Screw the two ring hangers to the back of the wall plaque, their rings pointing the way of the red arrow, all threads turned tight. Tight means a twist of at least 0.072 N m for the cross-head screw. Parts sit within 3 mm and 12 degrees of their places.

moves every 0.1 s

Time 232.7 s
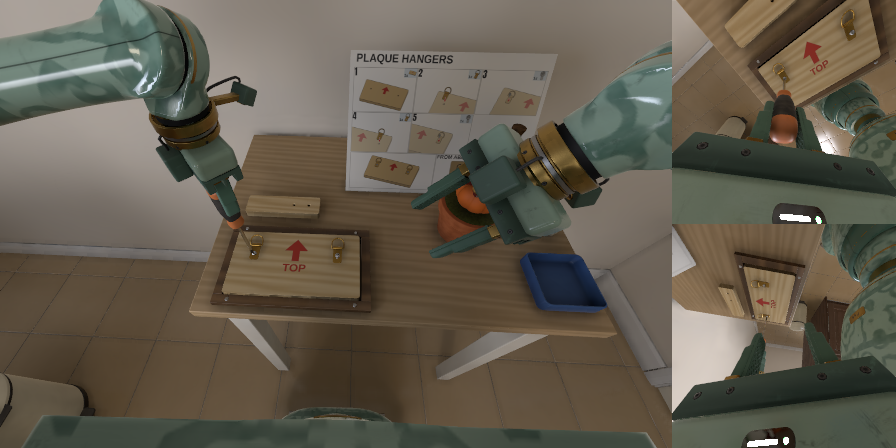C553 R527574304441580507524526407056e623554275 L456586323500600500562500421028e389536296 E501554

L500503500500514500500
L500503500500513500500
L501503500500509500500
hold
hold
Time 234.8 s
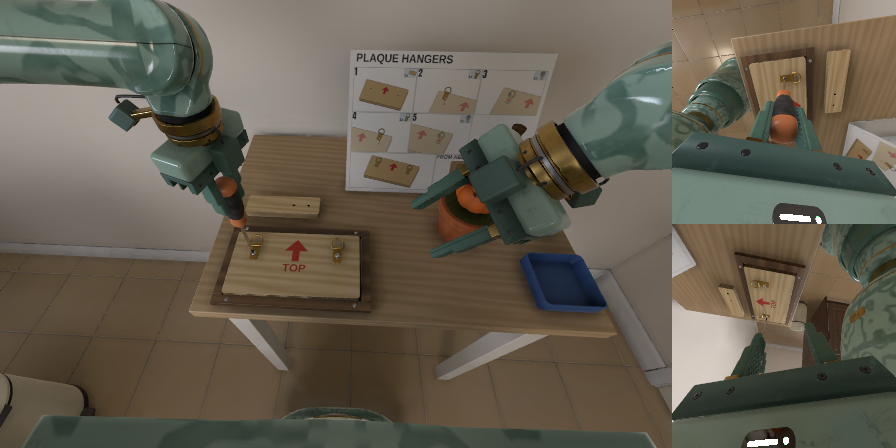C553 R527574304441580507524526407056e623554275 L458586323500600500530500595028e392518294 E501554

L501499502500443500500e508479498
L501499502500443500500
L499499502500442499500
L499499501500442499500
L498499501500443499500
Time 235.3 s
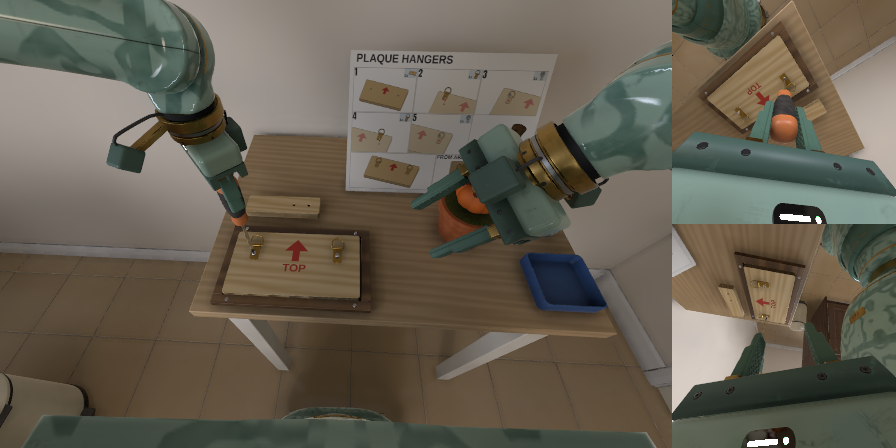C553 R527574304441580507524526407056e623554275 L458586324500600500430500572028e396508293 E501554

L499499500500443500500e506487497
L499499500500442500500e504492498
L497499500500443499500e500497498
L497499500500444499500e497502499
L499499499500451500500
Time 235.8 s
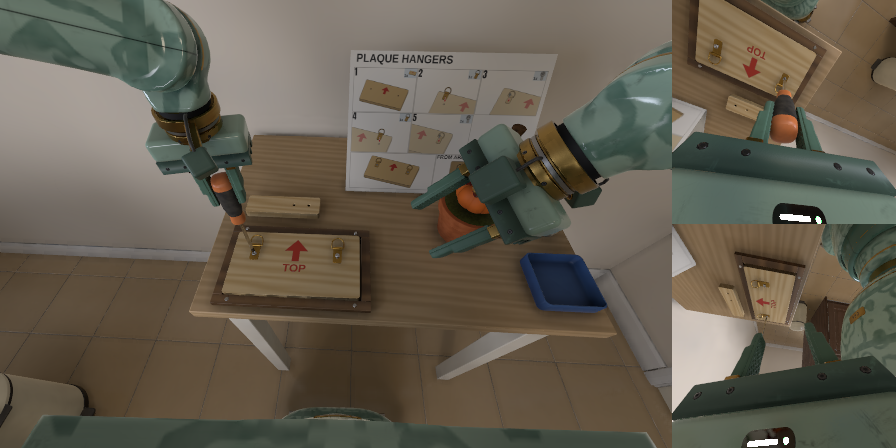C553 R527574304441580507524526407056e623554275 L457586324500600500403500474028e397505292 E501554

L500500499500463500500e499501500
L501499498501479500500
L500499498501492500500
hold
hold
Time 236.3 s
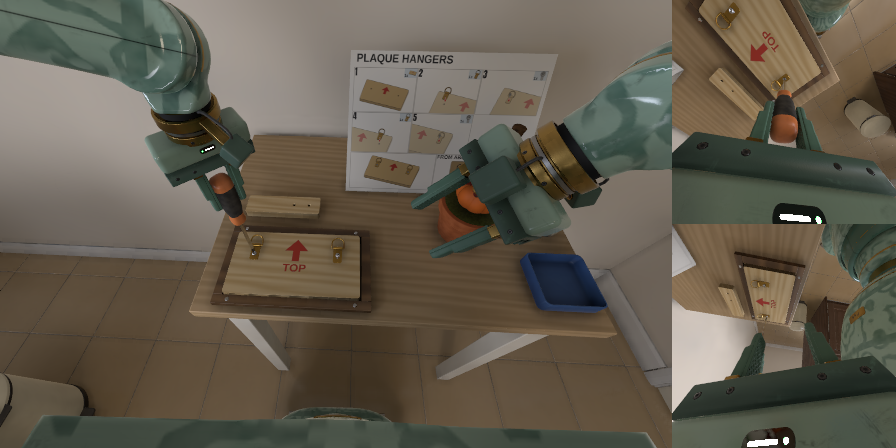C553 R527574304441580507524526407056e623554275 L457585324500600500419500442028e397504292 E501554

hold
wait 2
L499500500
L499501500
L499502500
L500503500
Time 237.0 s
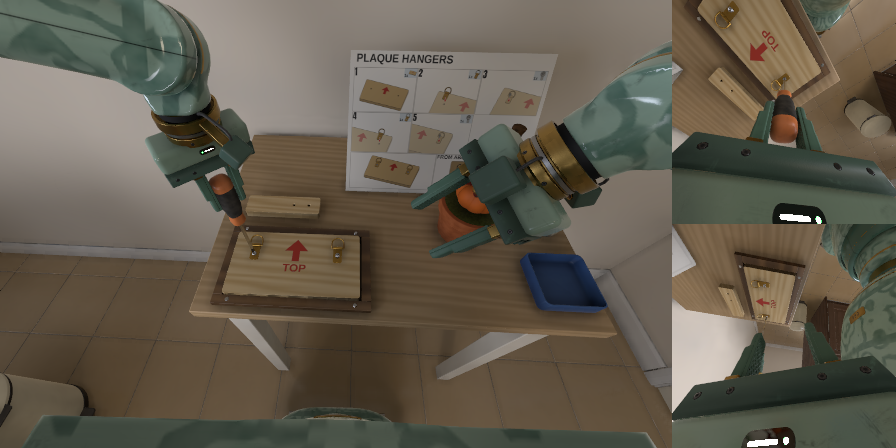C553 R527574304441580507524526407056e623554275 L457586324500600500419500442028e397505292 E501554

L500504500
L500504499
hold
hold
hold
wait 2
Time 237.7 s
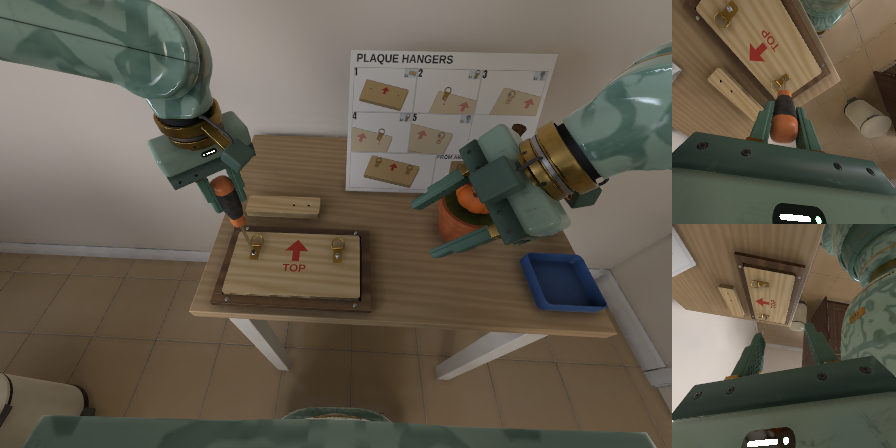C553 R527574304441580507524526407056e623554275 L457587324499600500419500442028e397505292 E501554

L498503500500505499500
L498503500500510499500
L500503500500512500500
L501503500500513501500
L501503500500513501500
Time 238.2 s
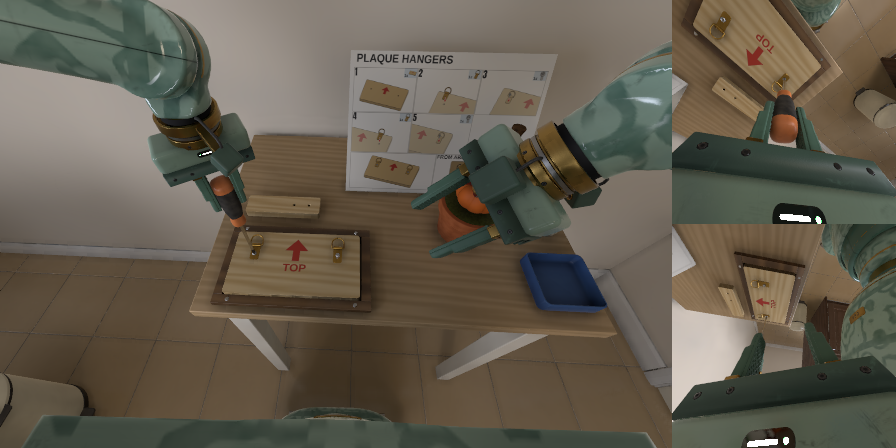C553 R527574304441580507524526407056e623554275 L457587324500600500410500456028e396507293 E501554

L500503500500513500500
L500503500500514500500
L500503500500514500500
L500503500500513500500
L500503500500513500500
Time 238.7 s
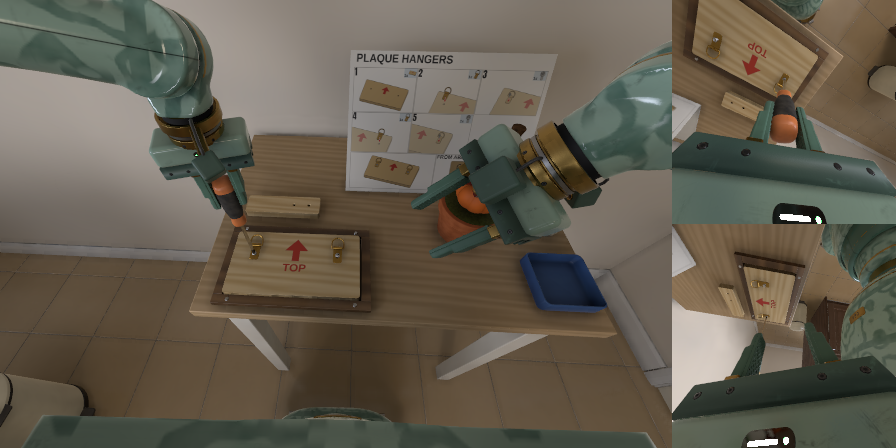C553 R527574304441580507524526407056e622554275 L457587324500600500402500479028e395509293 E501554

L500503500500513500500
L500503500500513500500
L500503500500513500500
L500503500500513500500
L500503500500513500500
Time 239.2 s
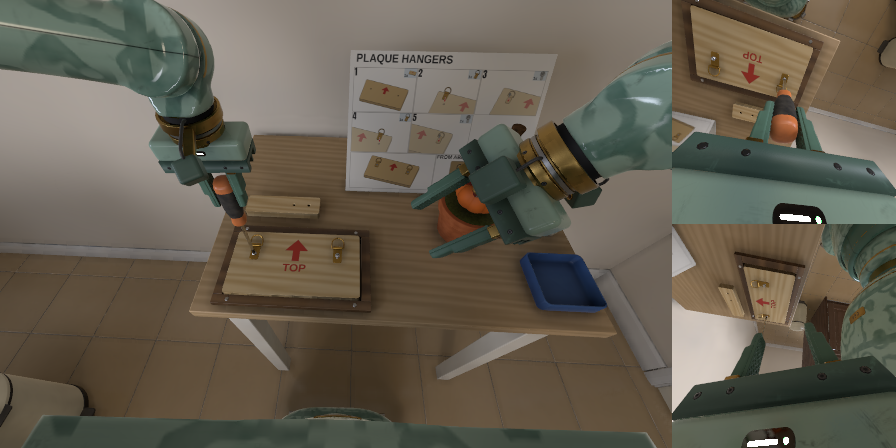C553 R527574304441580507524526407056e623554275 L457587325500600500400500505028e395512294 E501554

L500503500500513500500
L500503500500513500500
L500503499501513500500
L500502499501513500500
L499502500500513500500
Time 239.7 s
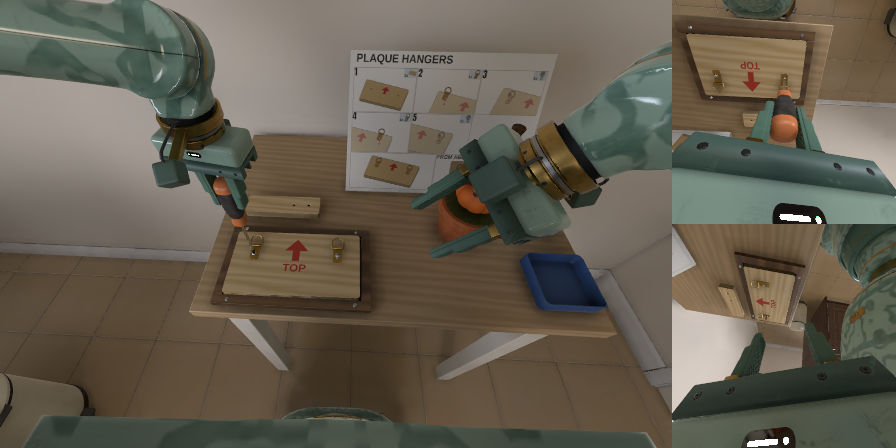C553 R527574304441580507524526407056e623554275 L458587324500600500403500526028e394513294 E501554

L499502500500514500500
L499502500500513500500
L501502500500513501500
L501502500500513501500
L499502499501510500500
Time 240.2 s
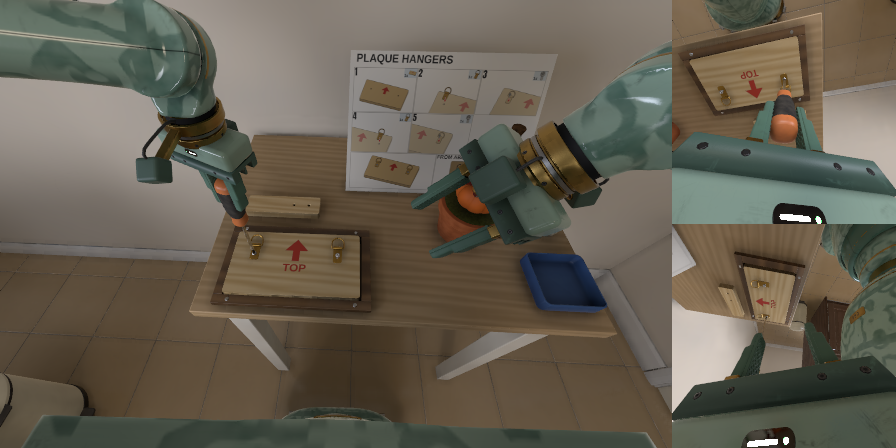C553 R527574304441580507524526407056e623554275 L458587325500600500412500548028e394515295 E501554

L499502499501507500500
L499502500500506500500
L501502500500505501500
L501502500500505501500
L499502499501505500500
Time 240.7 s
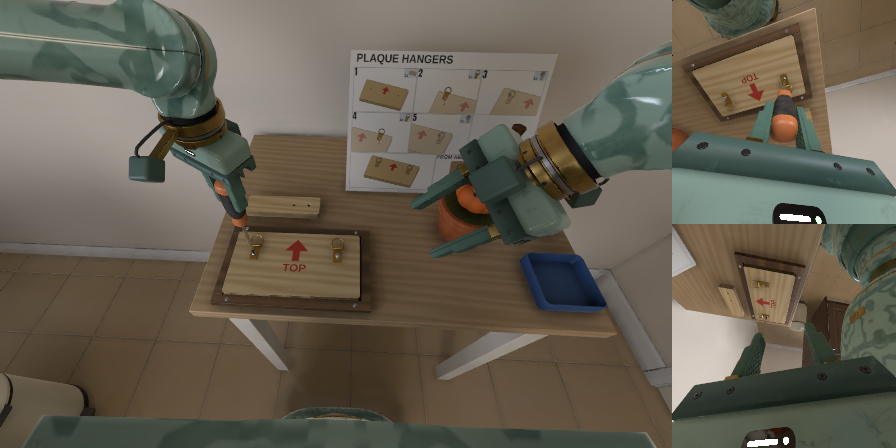C553 R527574304441580507524526407056e622554275 L458587324500600500417500556028e393516295 E501554

L499502499501505500500
L499502500500505500500
L501502500500506501500
L501502500500506501500
L499502499501505500500
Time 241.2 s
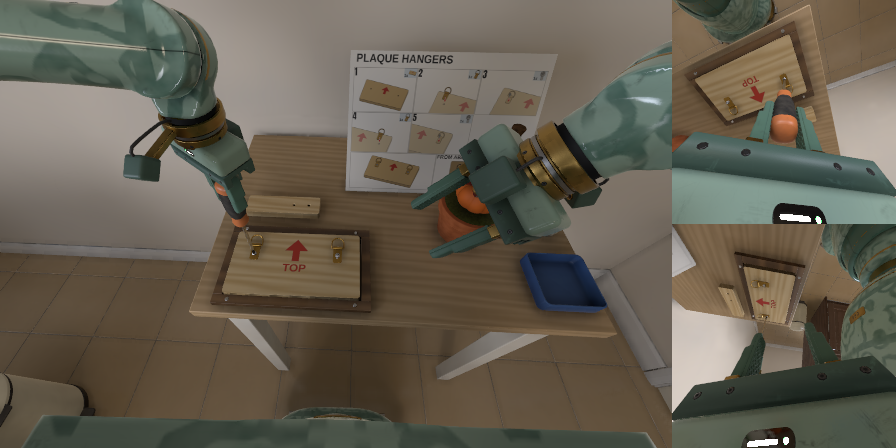C553 R527574304441580507524526407056e622554275 L458587324500600500422500562028e393517295 E501554

L500499500500499500500
L500499500500498500500
hold
hold
hold
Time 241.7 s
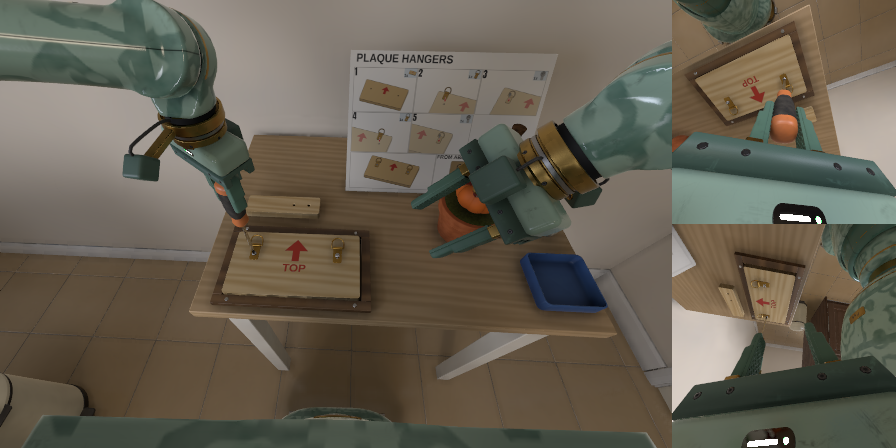C553 R527574304441580507524526407056e623554275 L458587324500600500421500562028e393517295 E501554

L500493500500497500500
L501485500500495500500
L509476499500494500500
L521474498500493500500
L536483498500489500500
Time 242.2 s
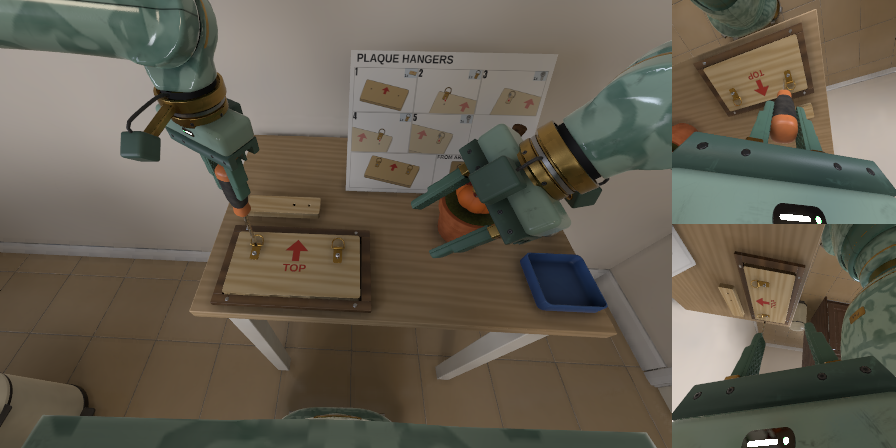C553 R527574304441580507524526407056e623554275 L462579324500600500416500555028e397511295 E501554

L549494499500484500500
L555499497501481500500
L555499497501481499500
L553499497501482499500
L549500499500483499500
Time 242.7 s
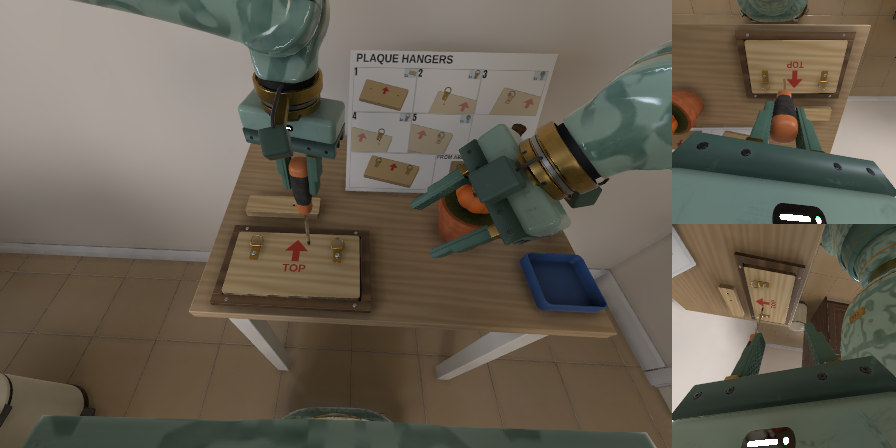C553 R527574304441580507524526407056e623554275 L489577323499600500403499525028e423503303 E501554

L536500499500487499500
L523499498501492499500
L510499498
hold
L499500500500500499500
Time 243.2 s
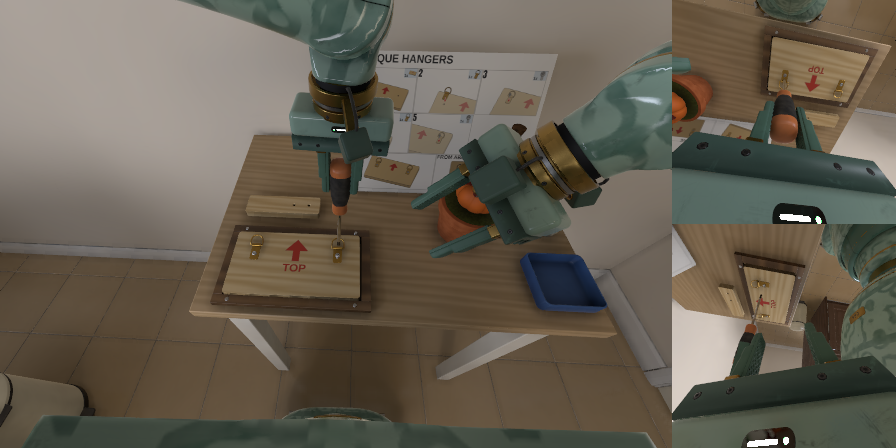C553 R527574304441580507524526407056e623554275 L500577323499600501401499512028e433501303 E501554

hold
hold
hold
hold
L499504499
L499510498
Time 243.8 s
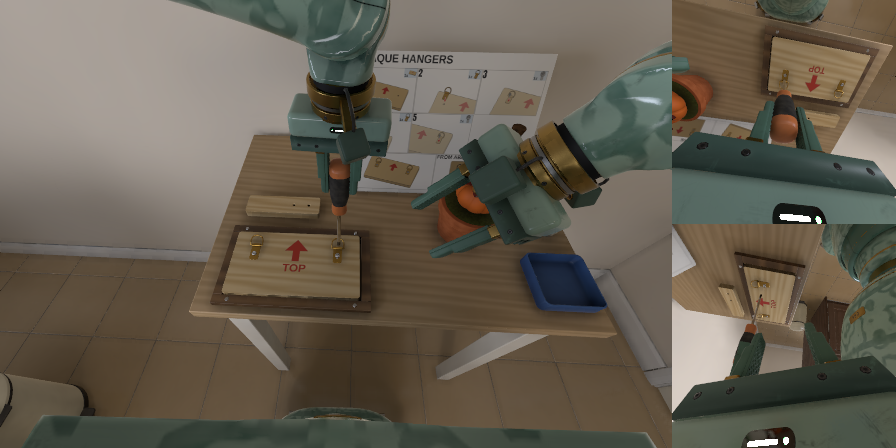C553 R527574304441580507524526407056e623554275 L500579322500600501401500512028e433503304 E501554

L499514498
L499516497
L498513498
L499508499
L500505499
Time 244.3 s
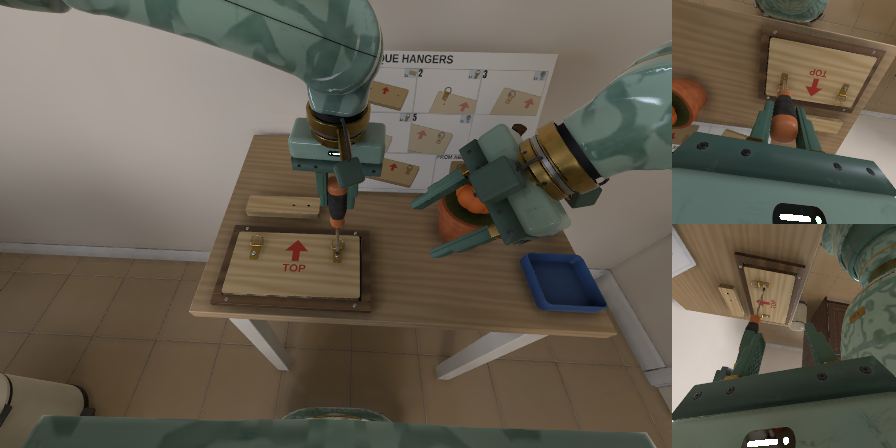C553 R527574304441580507524526407056e623554275 L500585322500600501401500512028e433506305 E501554

L500505499
L500504499
L500504499
L500504499
hold
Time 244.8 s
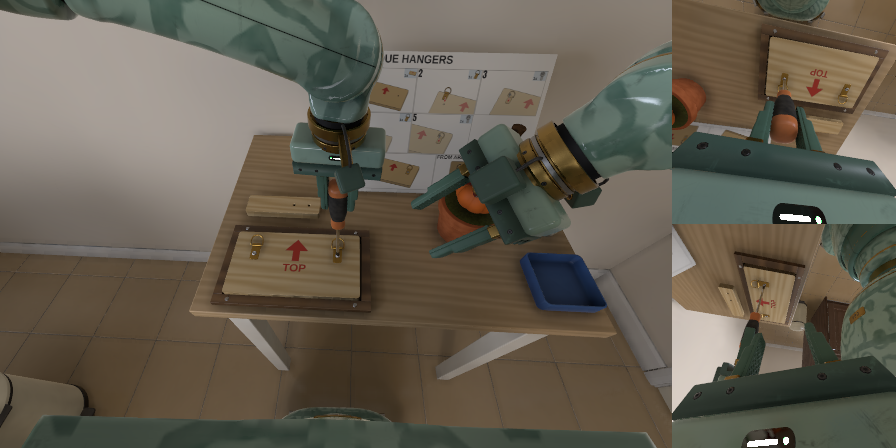C553 R527574304441580507524526407056e623554275 L500586322500600501401500512028e433506306 E501554

hold
L499504499499515500500
L501504499499532501500
L501504499499546501500
L501504498499555501500
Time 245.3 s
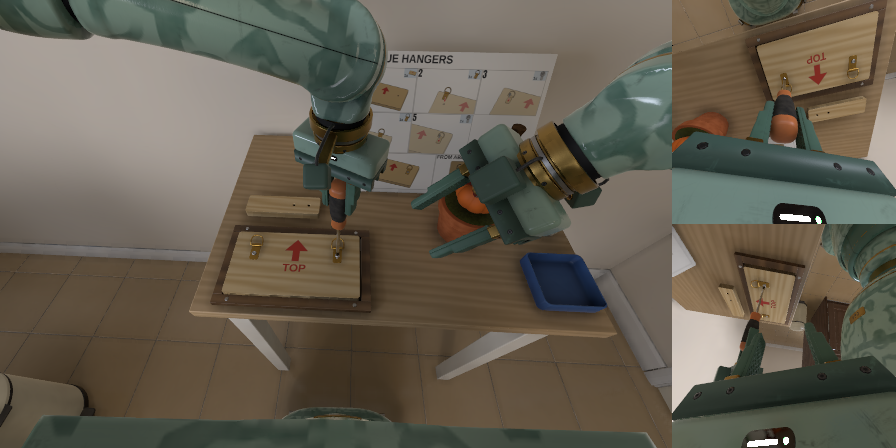C553 R527574304441580507524526407056e622554275 L500586322500600501419499559028e432511307 E501554

L500504498499558501500
L500504498499559501500
L499504498499560501500
L499504498499560501500
L500505497499560502500
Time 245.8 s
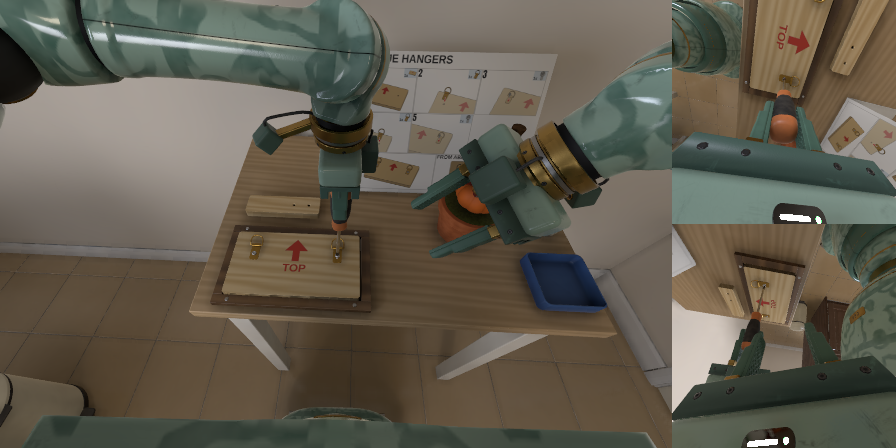C553 R527574304441580507524526407056e623554275 L500586321500600501515499599028e429523311 E501554

L500505497499560502500
L498505497499559501500
L497505497499559501500
L497505497499560501500
L497505500498560501500
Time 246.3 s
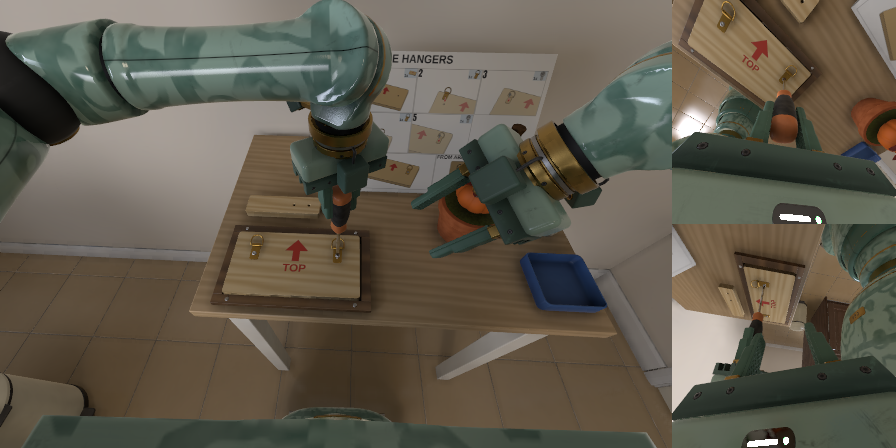C553 R527574304441580507524526407056e623554275 L500586320500600502595499532028e428534312 E501554

L498505500498560502500e499529500
L498505499499560502500e501529500
L497505499499560501500e501528499
L497505499499559501500e501528498
L497505499499551501500
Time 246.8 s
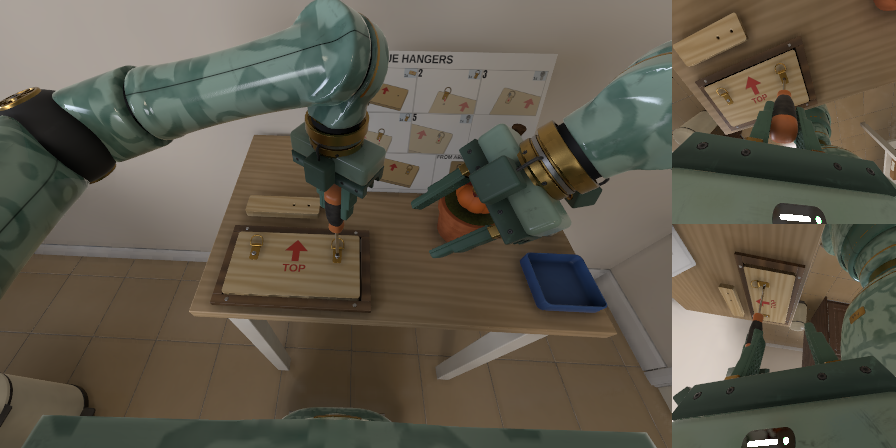C553 R527574304441580507524526407056e623554275 L499586320500600502573501432028e429546312 E501554

L498505499499540501500
L499505501498523501500
hold
hold
L498505499499501500500
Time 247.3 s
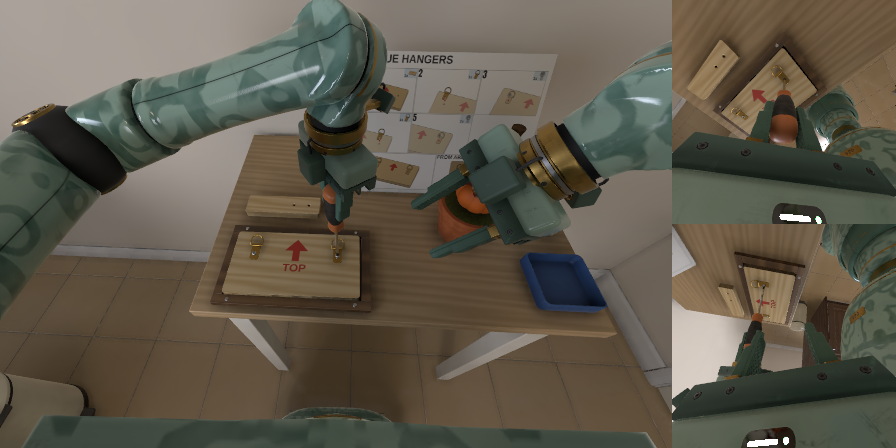C553 R527574304441580507524526407056e623554275 L499586321500600501552501414028e429550312 E501554

hold
L499505499
L500504499
L500500500
L501497500499497501500
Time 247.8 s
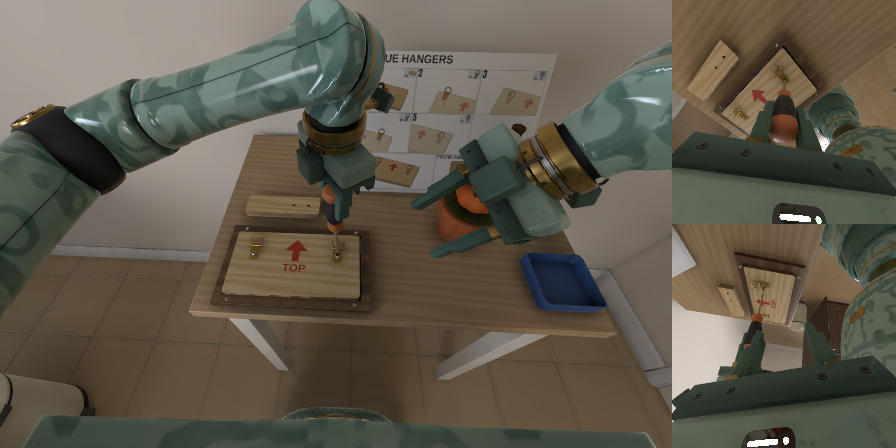C553 R527574304441580507524526406056e623554275 L499586321500600500552500415028e429550312 E501554

L500496500499485500500
L500497499500471500500
L501498500500457500500e498484501
L501499500500448499500
L501499498501443499500
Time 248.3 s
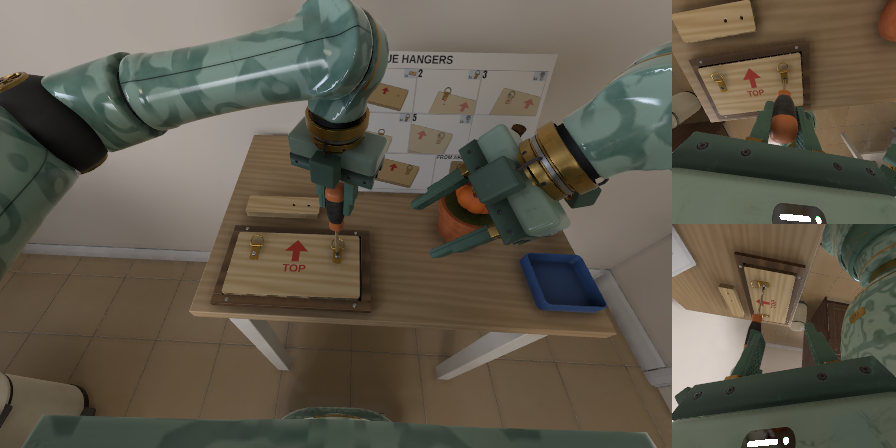C553 R527574304441580507524526407056e623554275 L499586320500600500598500478028e428540312 E501554

L501499498501443499500
L501498500500442499500
L502499500500443499500e500479499
L501499501500443499500
L501499501500443499500
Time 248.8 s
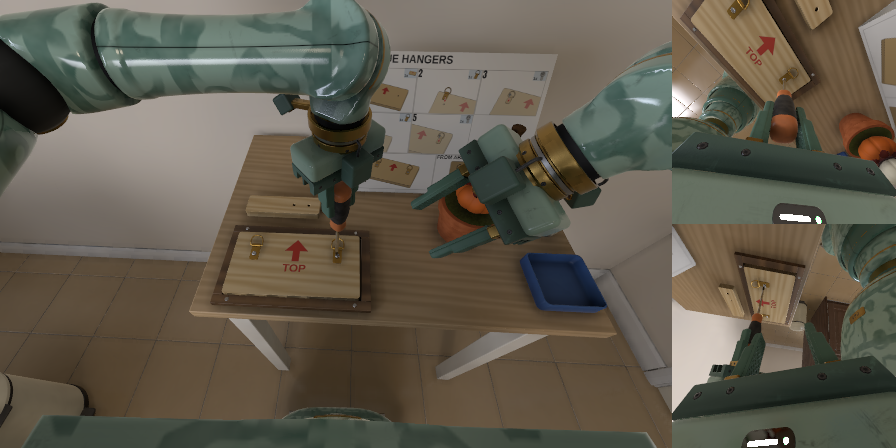C553 R527574304441580507524526407056e623554275 L500586321500600501573500568028e428531312 E501554

L501498501500442499500
L500499500500442499500
L500499501500442499500
L500499501500442499500
L500498501500443499500
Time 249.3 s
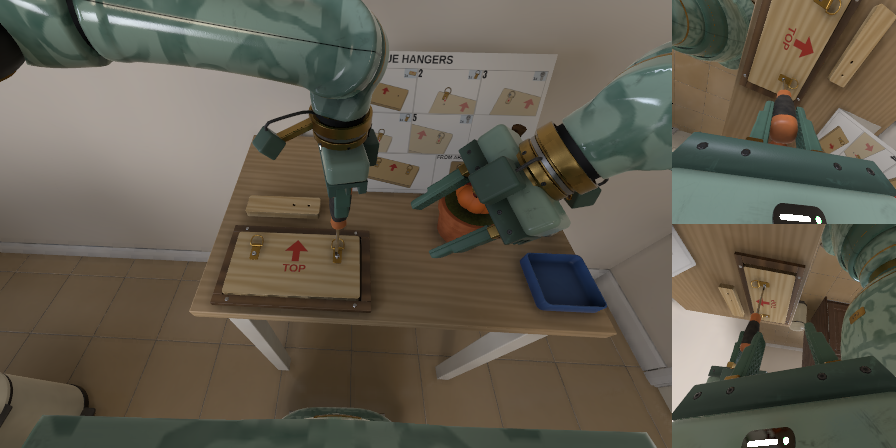C553 R527574304441580507524526407056e623554275 L500586321500600501475499597028e429518310 E501554

L500498501500443499500
L499499501500443499500
L499499500500442499500
L498499500500443499500
L499499499500443499500
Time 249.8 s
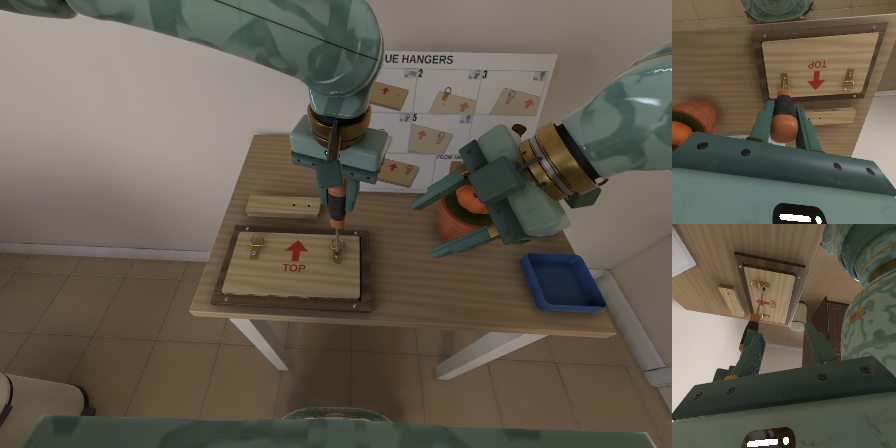C553 R527574304441580507524526407056e623554275 L499586322500600500403500524028e433506306 E501554

L499499499500443499500
L498499499500444499500
L498498500500451499500e505489494
L498499499500462499500
L500504500500478500500
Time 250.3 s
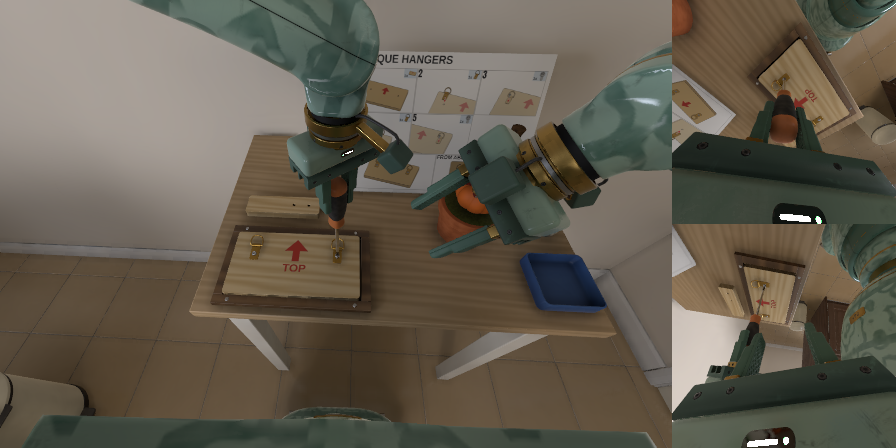C553 R527574304441580507524526407056e623554275 L499586322500600500419500442028e437498301 E501554

L501507500
L501505499
L500503499
hold
hold
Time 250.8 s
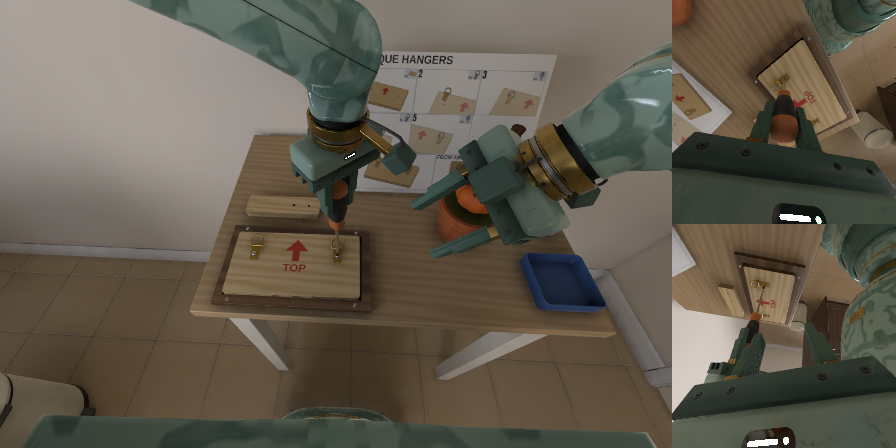C553 R527574304441580507524526407056e623554275 L499587322499600500420500440028e438498302 E501554

L500503499500515500500
L500504499500531500500
L500504501499545500500
L500504501499554500500
L501504500499558501500
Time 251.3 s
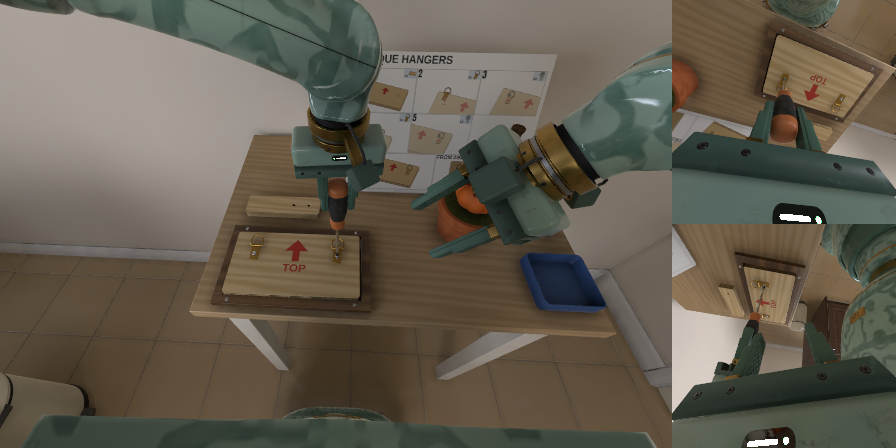C553 R527574304441580507524526407056e623554275 L499587322500600501400500506028e434505305 E501554

L501504499500559501500
L501504498500559501500
L500504499499558501500
L500504499499558501500
L499504499499558501500
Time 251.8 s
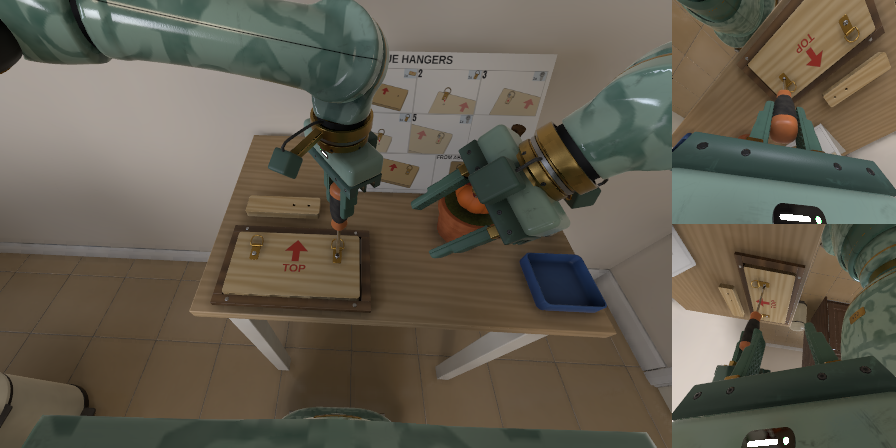C553 R527574304441580507524526407056e623554275 L500587322500600501458499591028e430517309 E501554

L499504499499560501500
L498504498500559501500
L498504498500559501500
L498504499500558501500
L499504499500558502500
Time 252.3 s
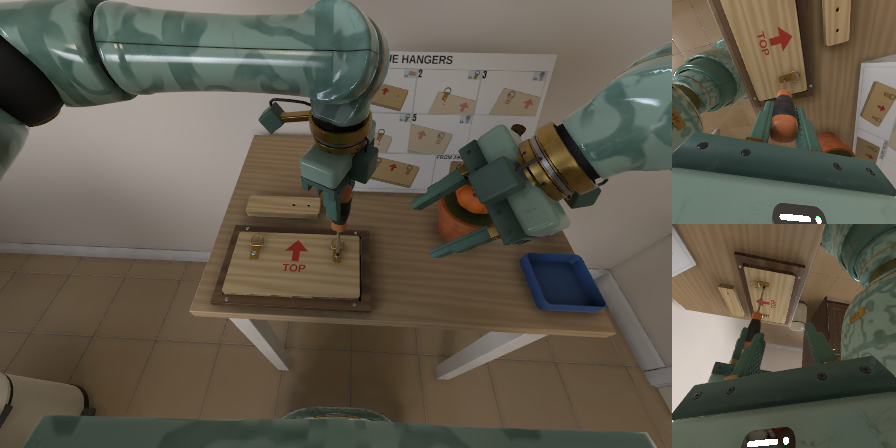C553 R527574304441580507524526407056e623554275 L500587321500600500559500581028e428529312 E501554

L499504499500559502500
L497504499500559501500e499529502
L497504499500560501500
L497504499500559501500
L498504501499559501500
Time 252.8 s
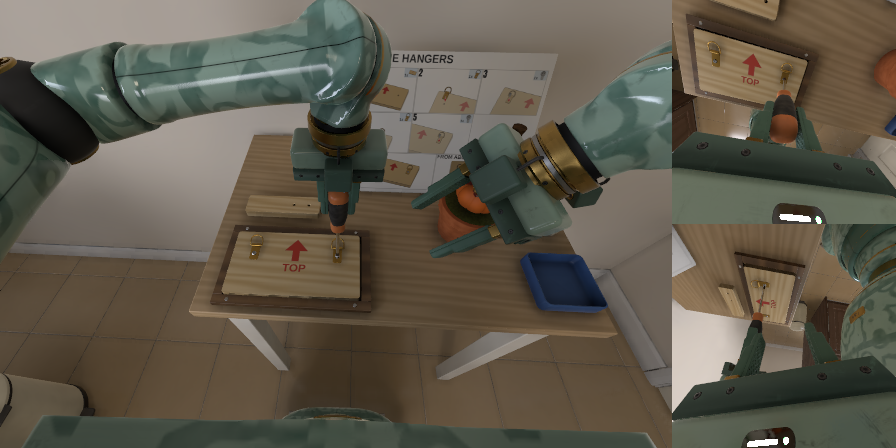C553 R527574304441580507524526407056e623554275 L500586320500600501597500476028e428542312 E501554

L497504501499558501500
L498504501499558501500e503527498
L497505500500549500500e503526497
L497504500500538500500e502520497
L498500501499523500500
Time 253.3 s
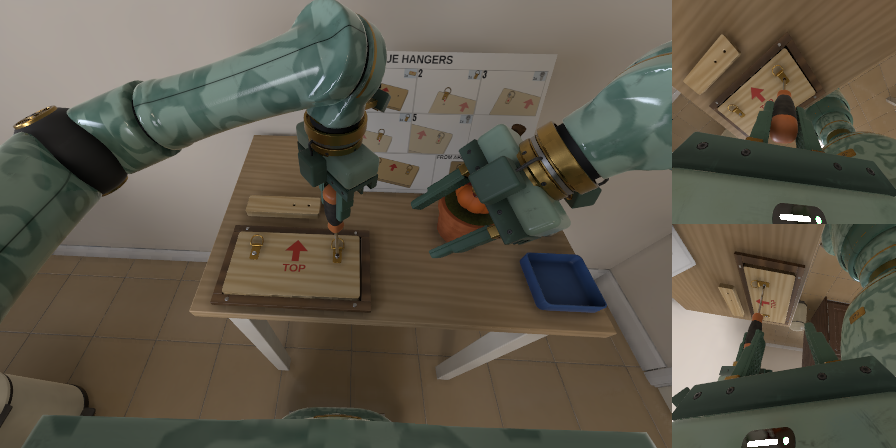C553 R527574304441580507524526407056e623554275 L499586321500600501554501416028e429551312 E501554

L500496501499507501500
L500496499500488500500
L500497498501471500500
L501498499500456500500
L501498500500447499500
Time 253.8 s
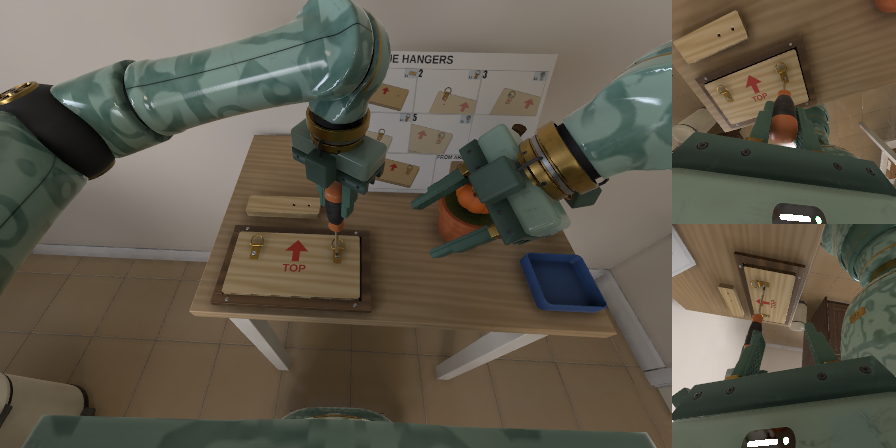C553 R527574304441580507524526407056e623554275 L499585321499600500586501449028e429545312 E501554

L502499499501444499500e497481501
L501499499501443499500
L501499500500443499500
L501498501500442499500
L501499501500442499500
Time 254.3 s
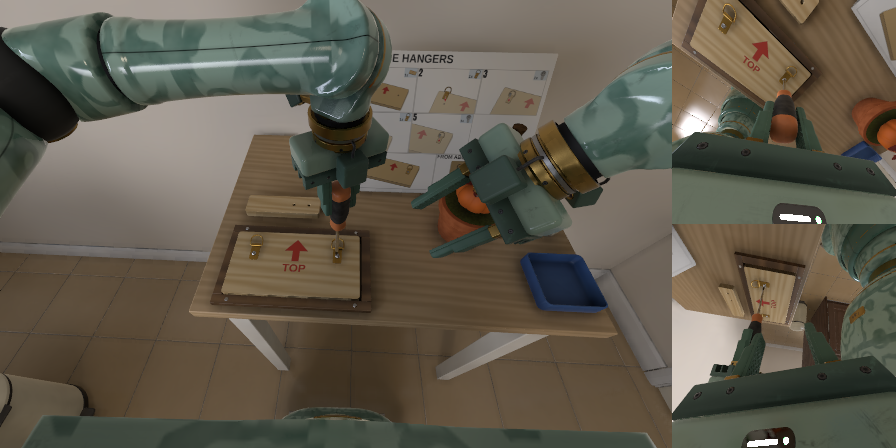C553 R527574304441580507524526407056e623554275 L500585321500600500586500551028e428533312 E501554

L501499501500442499500
L501499501500443499500
L500499501500443499500
L500499501500443499500e502480496
L499498501500442499500
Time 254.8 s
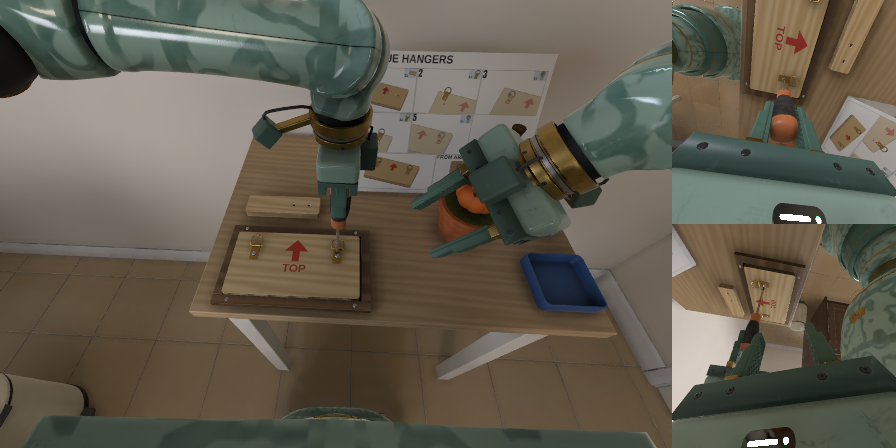C553 R527574304441580507524526407056e623554275 L500586321500600500496500600028e429522310 E501554

L499499500500443499500
L499499500500443499500
L499499501500443499500
L499499501500442499500
L499499500500442499500
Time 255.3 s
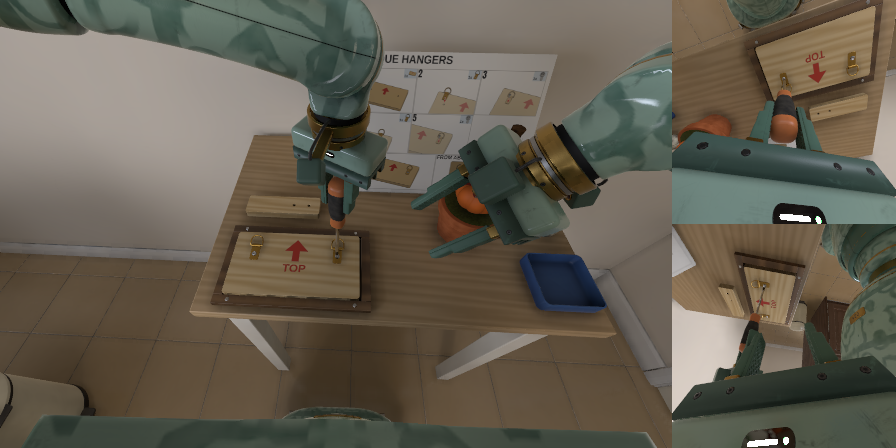C553 R527574304441580507524526407056e623554275 L500586322500600500410500544028e431510307 E501554

L498498499500442499500
L498498499500444499500
L499499499500444499500
L500499499500452500500e509486492
L500500499500462500500e504494496
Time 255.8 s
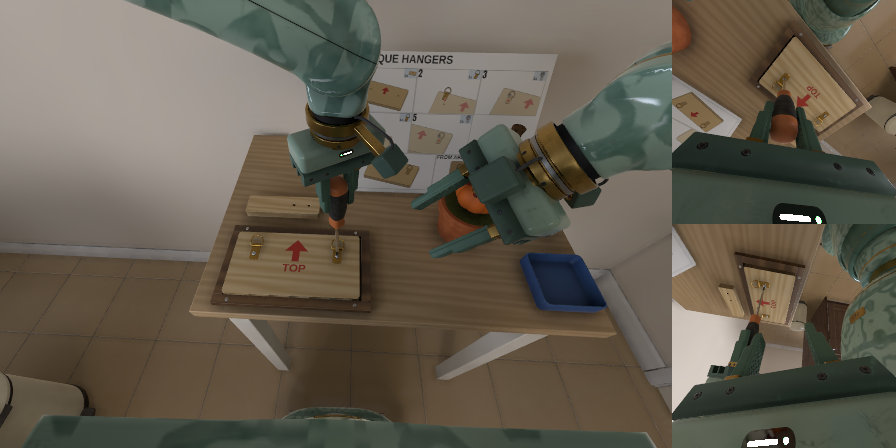C553 R527574304441580507524526407056e622554275 L499585322499600500413500451028e436499302 E501554

L500504499500479500500
L499507500
L499505500500499500500
hold
hold
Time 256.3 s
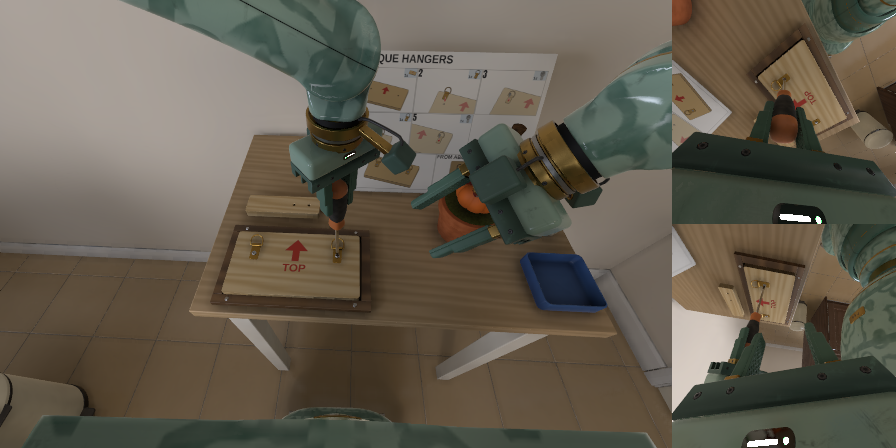C553 R527574304441580507524526407056e623554275 L499587322499600500420500440028e437499302 E501554

L499503500500515500500
L499503500500532500500
L499503500500545500500
L501503500500553501500
L500504500500558501500
